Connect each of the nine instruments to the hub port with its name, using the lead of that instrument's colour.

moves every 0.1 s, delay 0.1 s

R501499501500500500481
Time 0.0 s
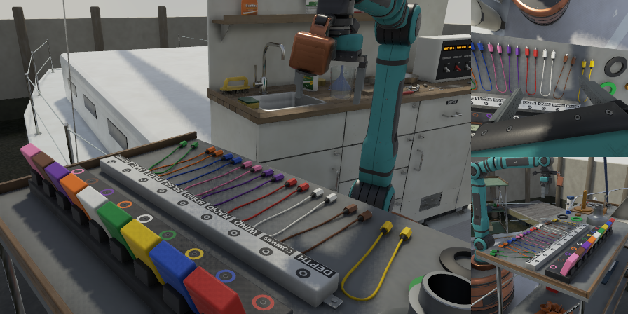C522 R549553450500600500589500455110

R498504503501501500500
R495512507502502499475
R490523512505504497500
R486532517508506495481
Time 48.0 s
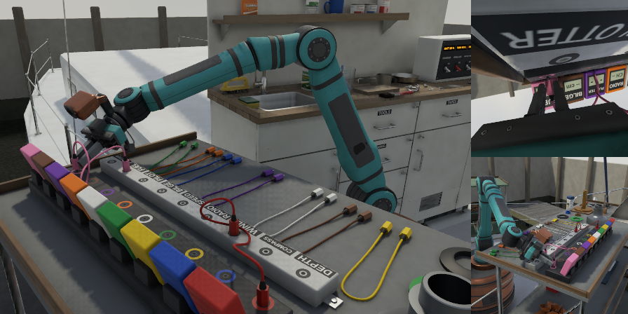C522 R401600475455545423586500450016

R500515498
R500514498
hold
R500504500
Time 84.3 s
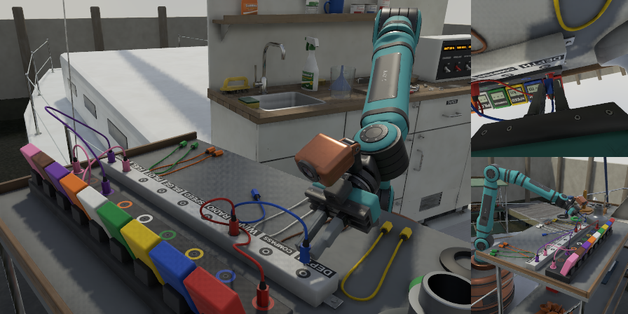C522 R530596376437548439570500428017

hold
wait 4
R499499501
hold
hold
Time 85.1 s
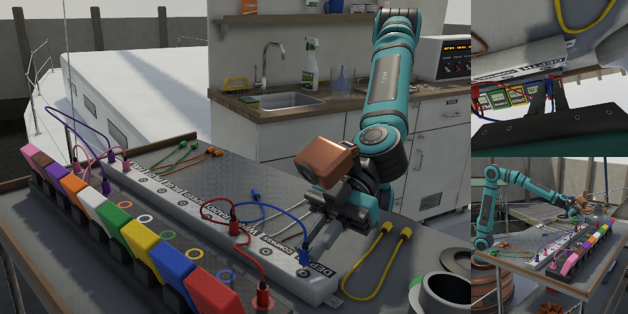C522 R529596376437549439570500428017

hold
hold
R501502502499500501500
R502506502
R502510502
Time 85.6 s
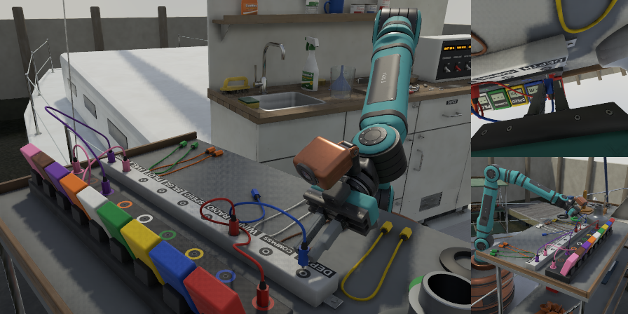C522 R529596377437548439570500428017

R501511501
R500511501
R499511500
R499513500500500500500
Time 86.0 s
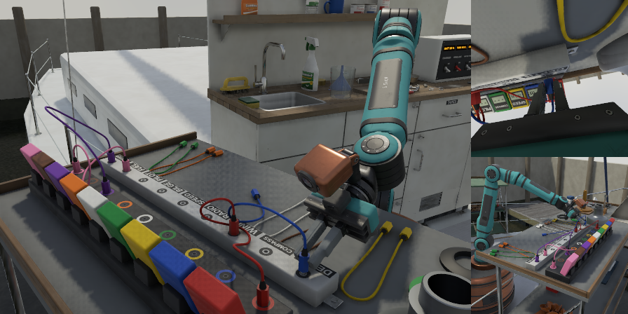C522 R530600377437547439570500428017

R498515500
R498515499
hold
R499504501
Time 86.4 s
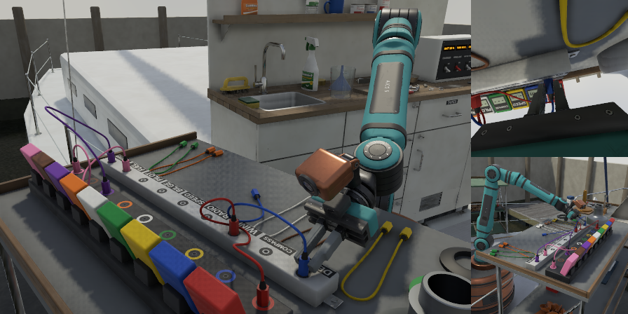C522 R530602377436545438570500428017

R500499501
R500497501
hold
hold
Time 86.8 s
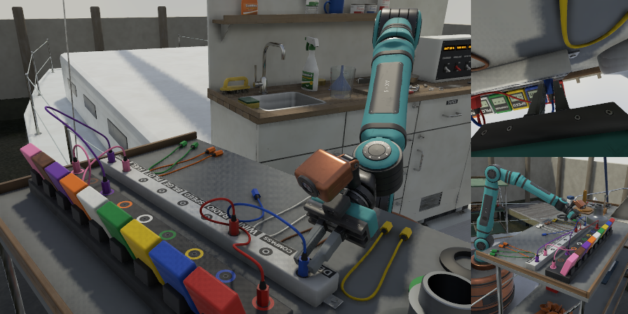C522 R530602377437547438570500428017

hold
hold
hold
hold
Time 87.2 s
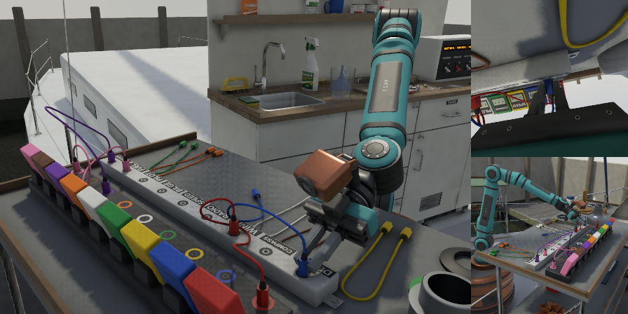C522 R530602377437547439570500428017

R500497502500500500512
hold
hold
hold
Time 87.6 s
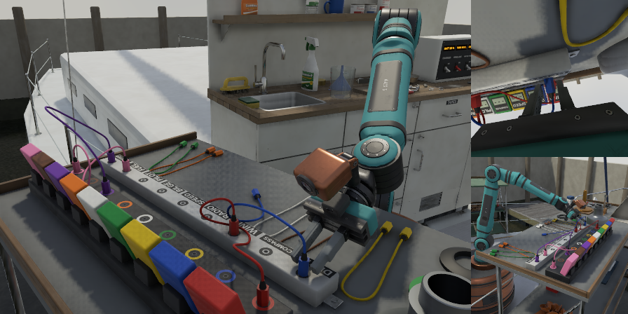C522 R529601377437547439570500428029

R502498502
R508492507
R515483515
R521474524
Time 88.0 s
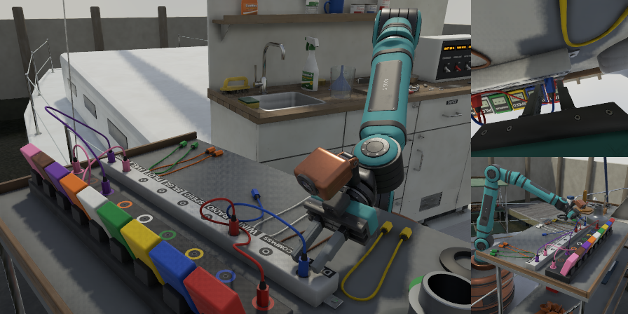C522 R530601377437548439570500428029

R523469531501499499500
R517474532504497496500
R509482530508494493500
R502489527510492490500
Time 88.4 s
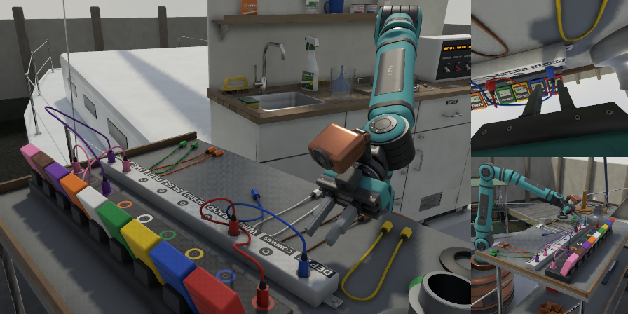C522 R537592386438549439570500429029

R498491526511490489500
R497492526512489489500
R495493528513488489500
R494494529515487488500
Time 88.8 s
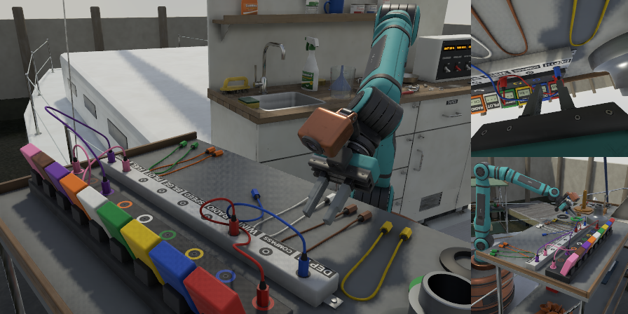C522 R536589395450562440577500436029

R493495531517487488500
R493495532518486488500
R492495533518486489500
R491496533519486489500
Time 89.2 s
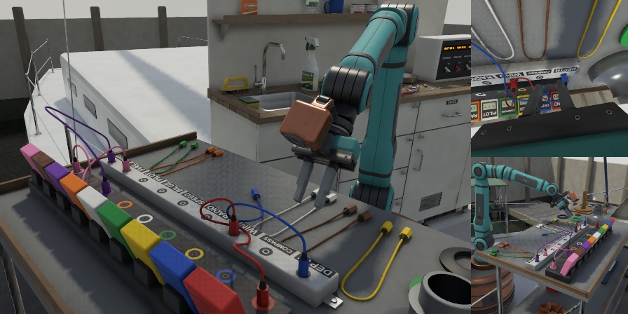C522 R534588404467578447585501447029

R490497533519486490500
R489498533520487491500
R489499533520487492500
R488499533521487493500
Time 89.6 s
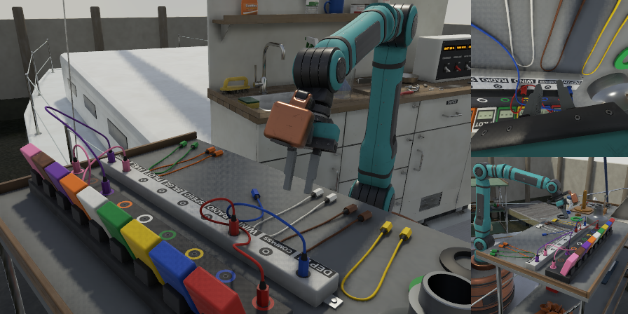C522 R530587415484591461592500461029

R488501533521487493500
R488501532522487494500
R488502532522487495500
R487503533522487496500
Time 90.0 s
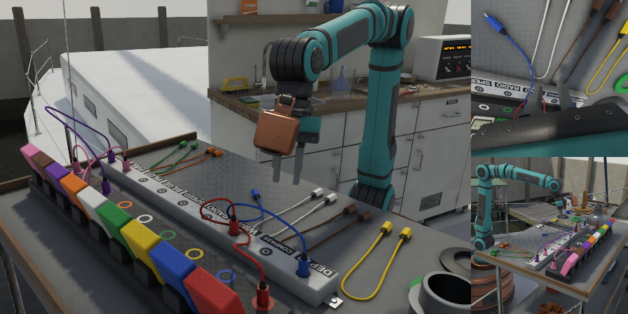C522 R527588425495598481597500475029

R487504533522487497500
R487505533522487498500
R487506532522487499500
R487507531523487500500
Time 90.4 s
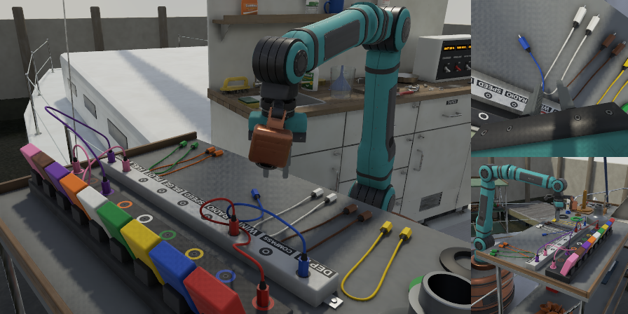C522 R522589435501600504600500490029

R488509530523487500500
R488512529522487501500
R489513526520488502500
R491514523518489502500
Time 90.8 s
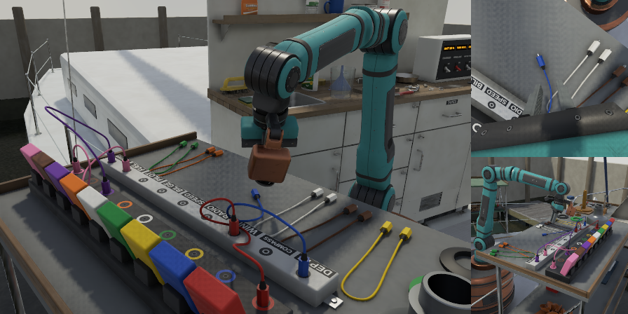C522 R518592445499596529600499505029

R494516517514491502500
R496517513510494502500
R498513508506497502500
hold
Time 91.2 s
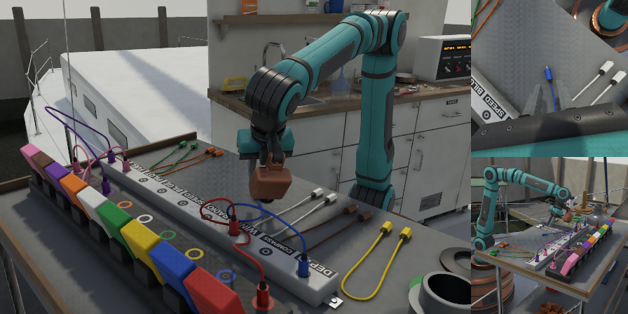C522 R515597451493589544599500516029

R500502502
hold
hold
hold
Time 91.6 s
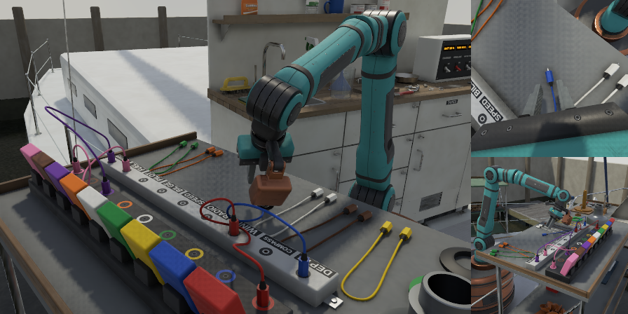C522 R515600452492588547599500517029

R500511506500499500500
R499523511
R498530515
R498528514
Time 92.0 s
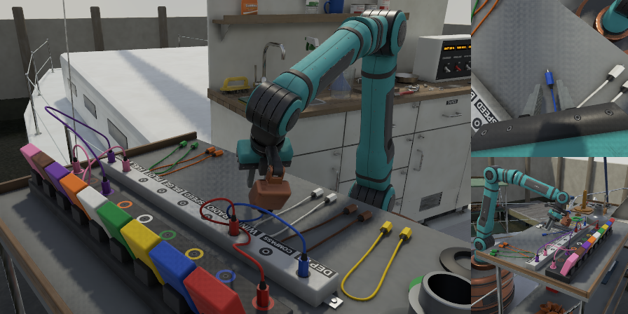C522 R515604454492588547598500517029

R499520512
R500513508
R500507505
hold
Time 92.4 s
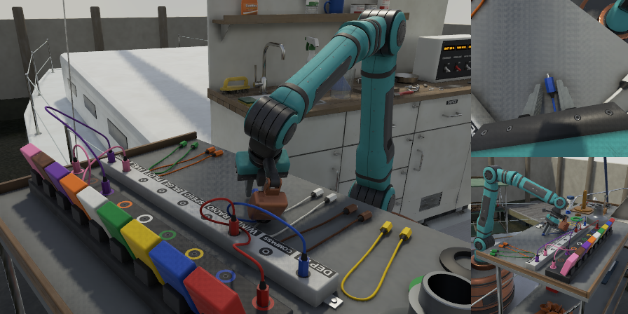C522 R514611458492588547598500518029

hold
hold
R501499501500500500471
hold
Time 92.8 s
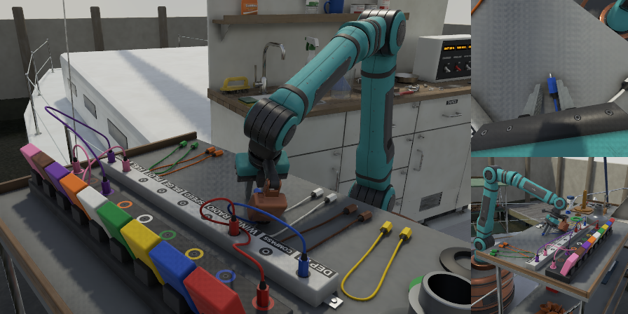C522 R514612458491588546598500518029

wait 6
R501500501
hold
hold
R502489499
R502477497498501499500
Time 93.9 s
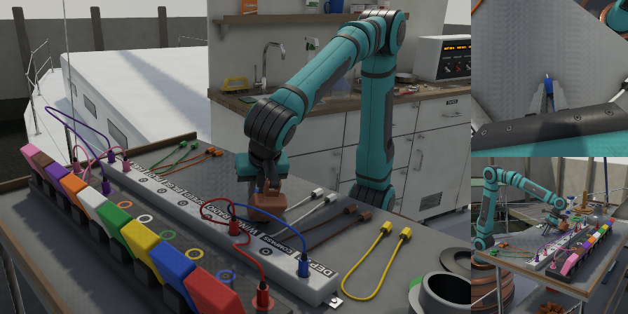C522 R514612458491588546598500518014

R502466493493503499500
R501461489488506498500
R502460483483509498500
R502460478480510498500
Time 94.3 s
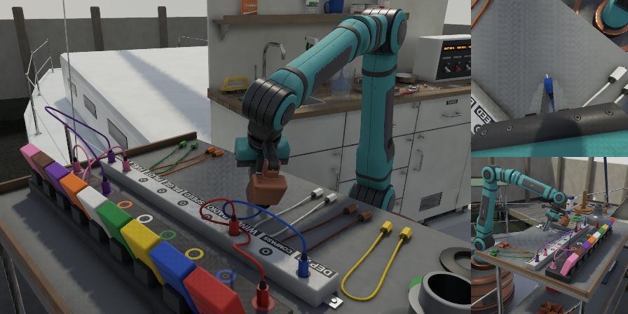C522 R514602455495592539599500514014

R502462473479511499500
R502464470478511499500
R501467466478511500500
R501470464477511500500
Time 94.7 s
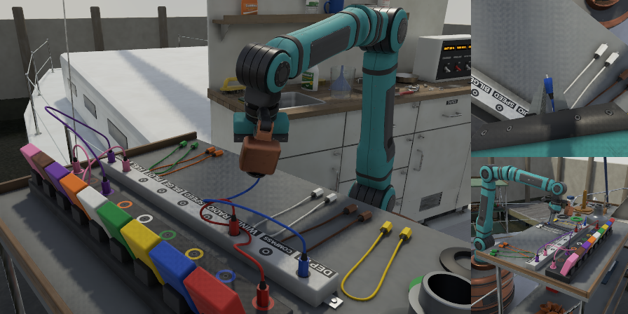C522 R515590447500598518600500502014

R501473462477511501500
R501475460477511502500
R500477459478512503500
R500478458478512504500
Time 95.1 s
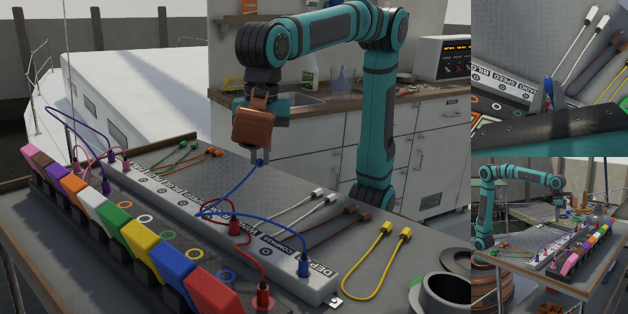C522 R514582434499600493599500489014

R499480457478511504500
R498483457477511505500
R496486456477511506500
R495488456478511506500
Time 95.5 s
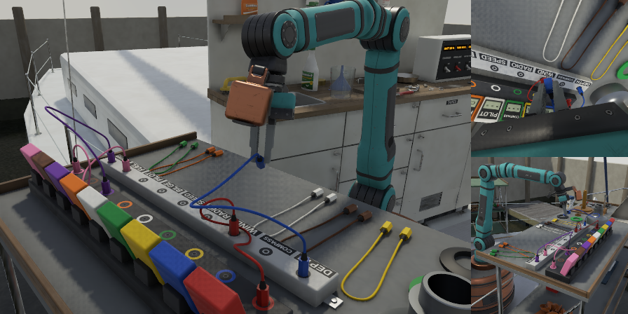C522 R514576420493595469597500476014

R493490455478511507500
R492493455479511508500
R490498454479511509500
R487502453479511509500
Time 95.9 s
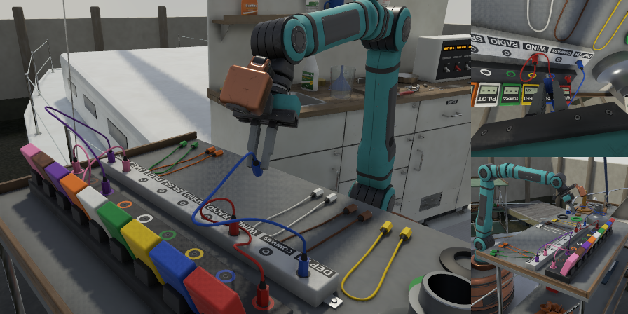C522 R511573405481584450593500464014

R483510449480511509500
R480518446482510509500
R479530447486508508500
R479539451491505506500
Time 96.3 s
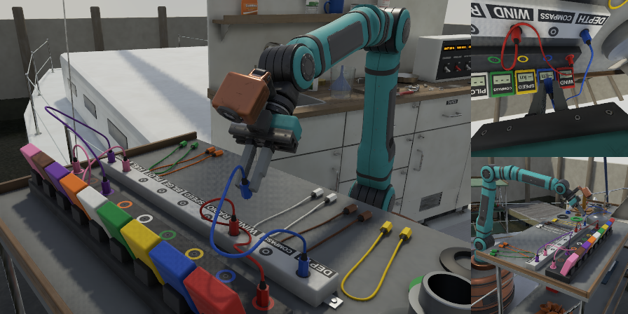C522 R506576389467570436588500453014

R482543460
R485543470497501502500
R490536480
R494528487
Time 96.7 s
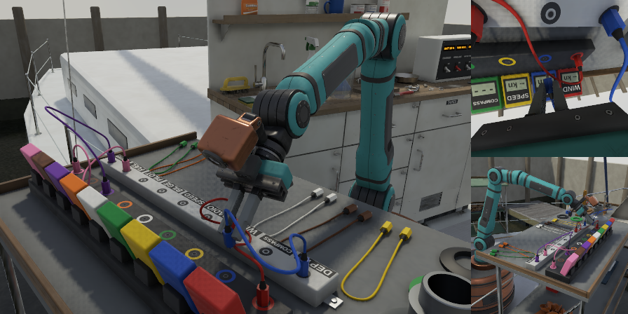C522 R499590376462564433587500450014

R497517493
hold
hold
hold
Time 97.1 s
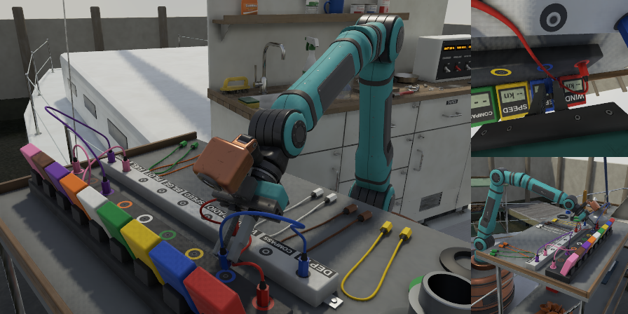C522 R498596373462564433587500450014

hold
hold
R500504500
R499508500
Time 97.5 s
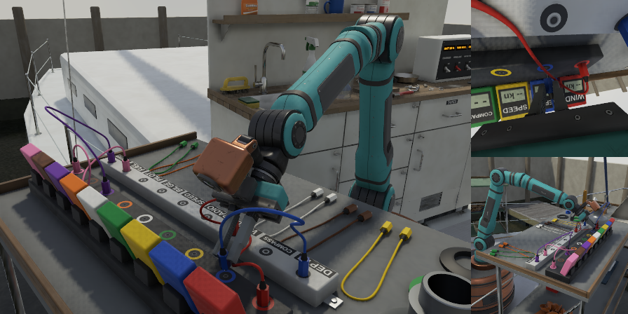C522 R498596373462564433587500450014

R499511500
R500510502
R504508507
R507507511
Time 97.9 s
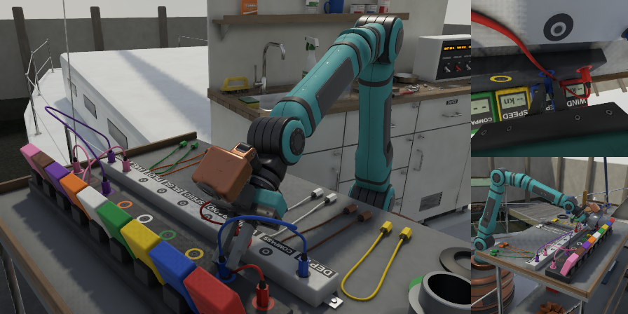C522 R498599373462564433587500450015

R507507511
R506508509
R502511503
R499514497
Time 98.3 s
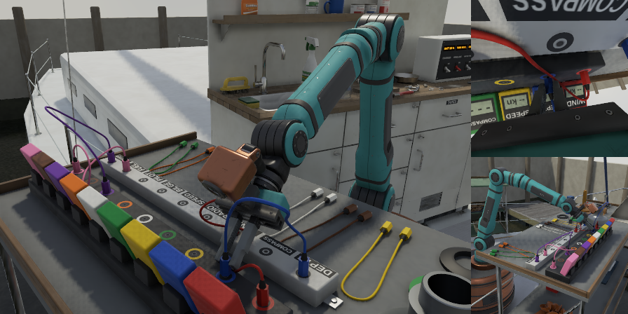C522 R499600375461561432587500450015

R498515496
hold
R499506498
R500499499
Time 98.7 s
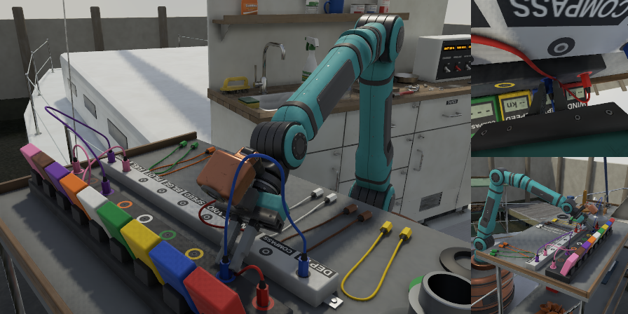C522 R499601375461563432587500450014

R500497499
hold
hold
hold
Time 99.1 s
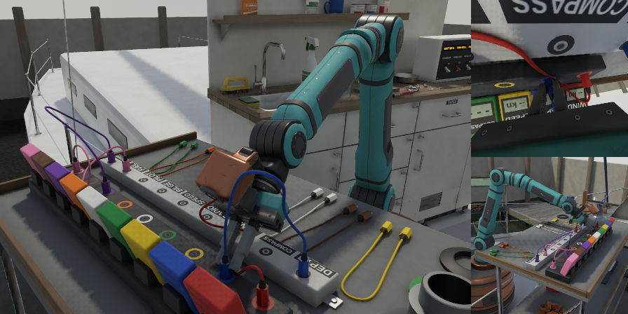C522 R499601375462564433587500450014

hold
hold
hold
R500497499499500500514
hold
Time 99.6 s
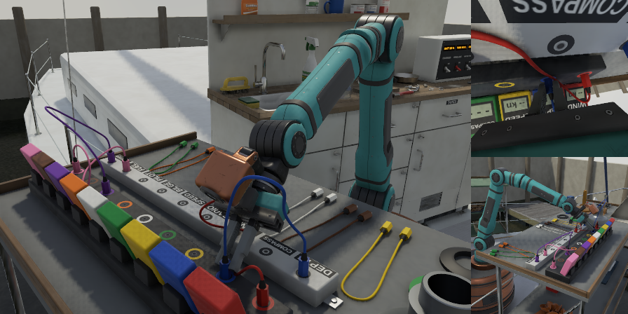C522 R499601375462564433587500450014

hold
hold
R502495504
R506487510
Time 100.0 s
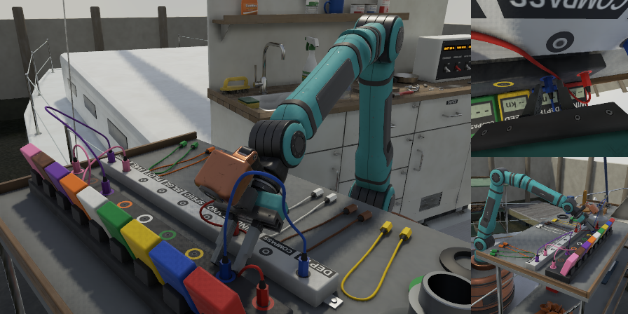C522 R499601374462564433587500450028

R510476518
R516464527
R519455533
R523449538
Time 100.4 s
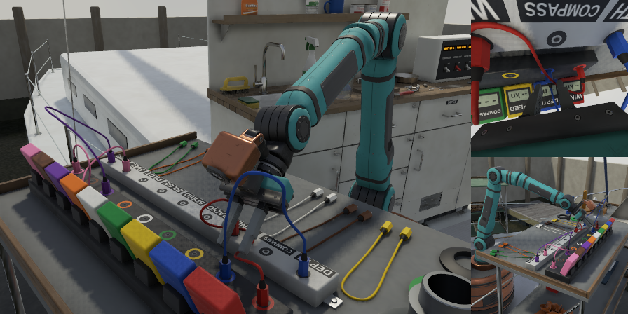C522 R502594380462564433587500450028

R525451542502501499500
R527465546506502497500
R527482547512503494500
R526496545516504490500
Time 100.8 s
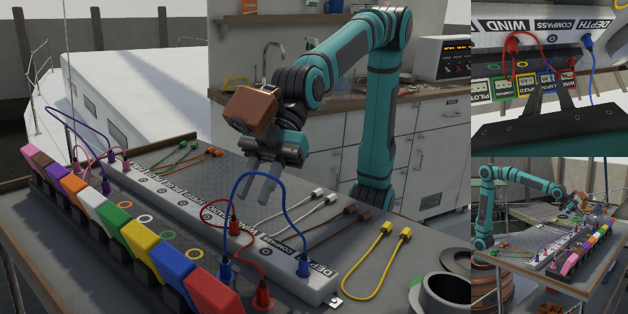C522 R510580394462566435586500449028

R525503542520504488500
R524507541521505486500
R524508540522505486500
R524509541522505485500
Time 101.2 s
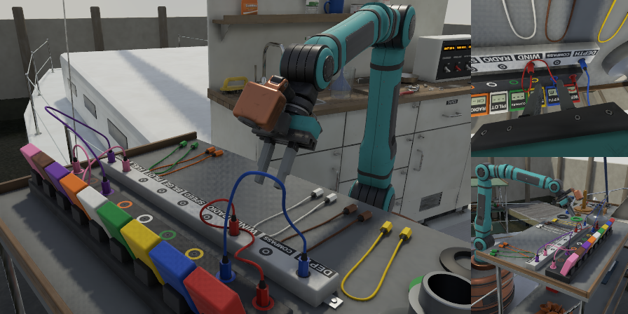C522 R517581407469582452584500445028

R524509540522505485500
R524510540522505485500
R524510539521505485500
R524511539521505484500
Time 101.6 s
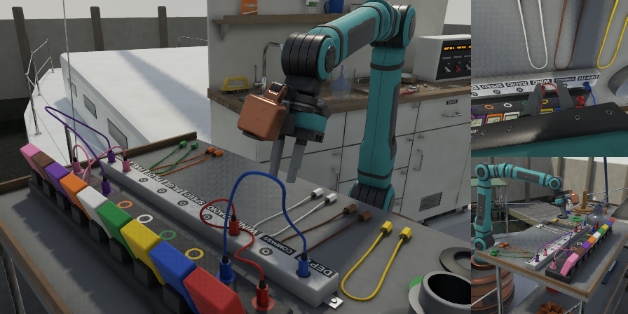C522 R525584420482595475580500441028

R524511540521506484500
R524512540521506483500
R524513539520505483500
R524513539520505482500
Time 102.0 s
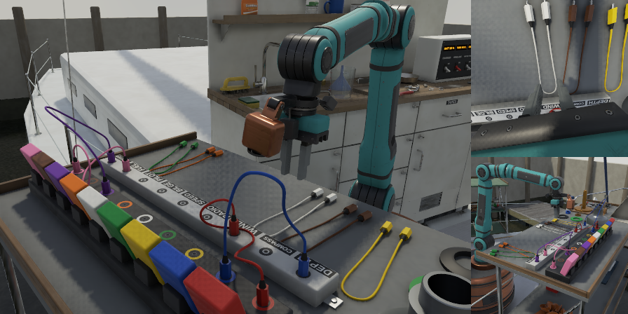C522 R532588433498600498576500435028

R524514538520505482500
R524514538520505482500
R522515535518505483500
R520514532516504484500
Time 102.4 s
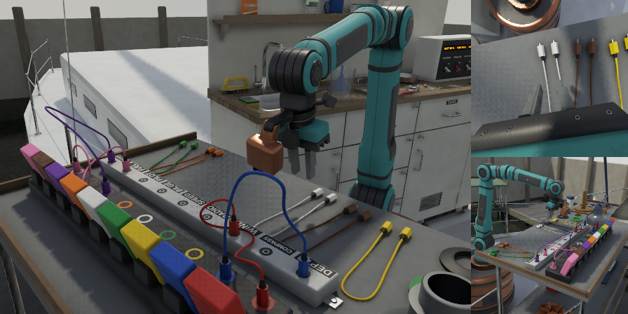C522 R540593445518597519573500431028

R517514528514504486500
R514515522510503490500
R511514516507502493500
R508509510
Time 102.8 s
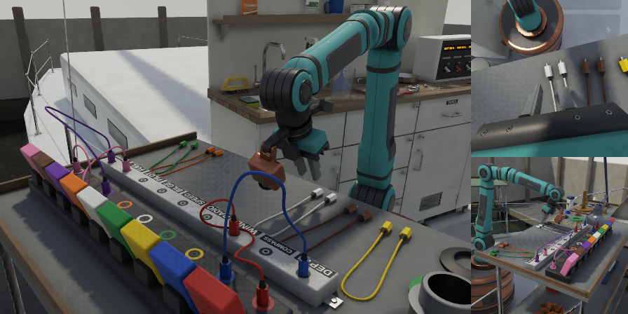C522 R545598454532589531570500428028

R504504505
hold
hold
hold
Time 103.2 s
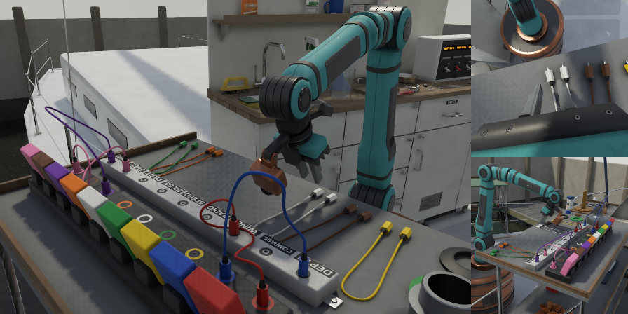C522 R546600456534588533569500428028

R506511505
R511523509
R513530512499500501500
R512527511
R509520508
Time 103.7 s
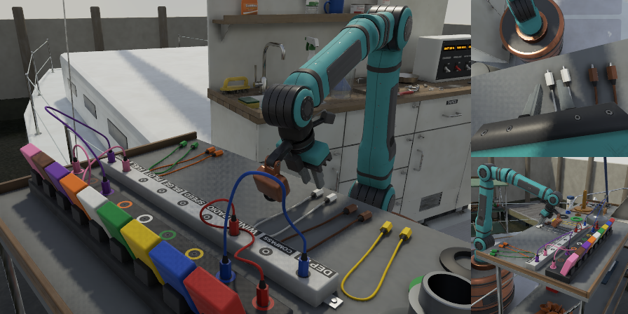C522 R549606458534588533569500428028

R507513506
R504508503500500500500
R502503502
hold
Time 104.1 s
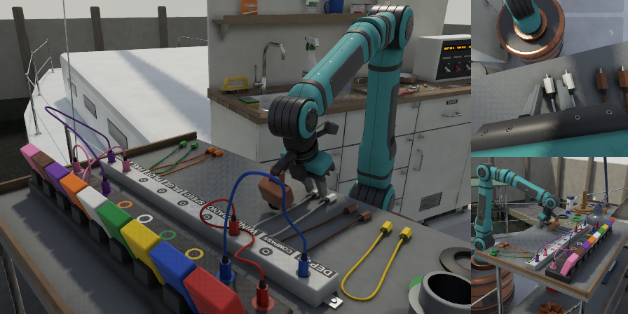C522 R551611460534588533569500428028

R501499501500500500472
R501499501
hold
hold
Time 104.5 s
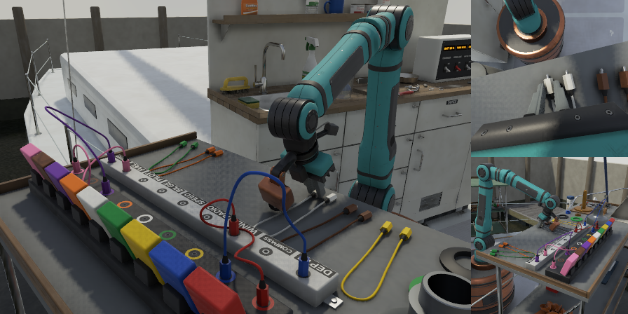C522 R551612460534588533569500428017

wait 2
R497489501
R493478502499500501500
R483469503495499505500
R473466504491498510500
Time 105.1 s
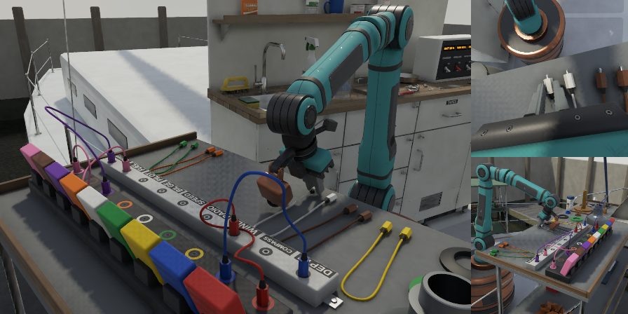C522 R550608460534588532569500428017

R463467506487498514500
R455470507484498516500
R450474507483498517500
R447478507482498518500
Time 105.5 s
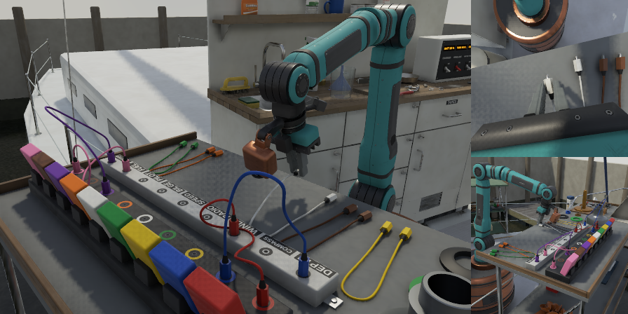C522 R538598462520596520571500429017

R446481506482498519500
R445484507482497519500
R444485507482497519500
R444486507481497518500
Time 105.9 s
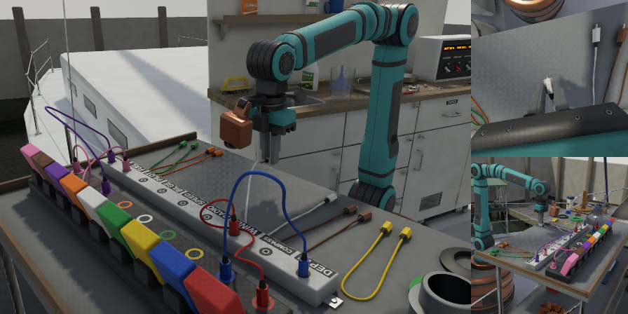C522 R520592464500600500573500431017

R443488506481498518500
R443489506481498518500
R443490506481498518500
R443491506481498518500
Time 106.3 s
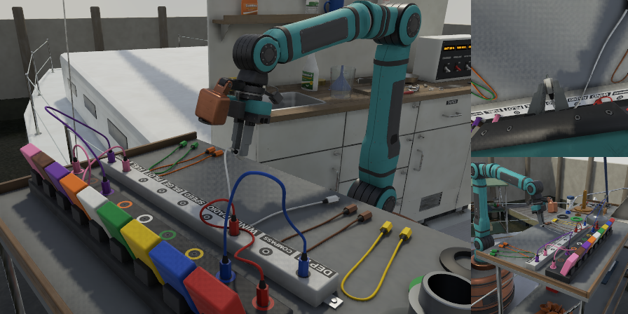C522 R501589465482596479575500433017

R443492505481498517500
R443493504481498517500
R443494504480498517500
R443495503480498517500
